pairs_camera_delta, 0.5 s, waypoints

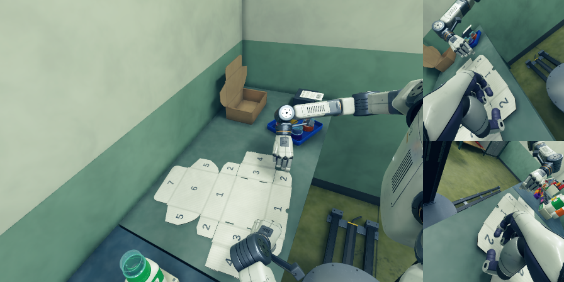R 305 113 986, 7 85 53, -19 53 -83, 14, tips 18 26 106, 18 67 107, 6 43 75, -10 40 66, -21 39 60. L 182 316 727, 16 67 73, -48 69 -53, 14, tips 17 -26 107, 17 -67 108, 6 -44 74, -10 -40 66, -21 -39 59. Base. Camera 1564, -9 -76 -64

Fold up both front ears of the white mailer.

R: position x=+2 y=+12 z=+13 rotation rx=+0.4 ry=+0.1 rz=+0.3 grip=-1 thumb thumb_x=+0 thumb_y=+0 thumb_z=+0 index index_x=+0 index_y=+0 index_z=+0 middle middle_x=+0 middle_y=+0 middle_z=+0 ring ring_x=+0 ring_y=+0 ring_z=+0 little little_x=+0 little_y=+0 little_z=+0 | L: position x=+3 y=+23 z=+19 rotation rx=+0.0 ry=-0.1 rz=+0.0 grip=+1 thumb thumb_x=+0 thumb_y=+0 thumb_z=+0 index index_x=+0 index_y=+0 index_z=+0 middle middle_x=+0 middle_y=+0 middle_z=+0 ring ring_x=+0 ring_y=+0 ring_z=+1 little little_x=+0 little_y=+0 little_z=+1 | base forward=+0 left=+0 turn_left=+0.0
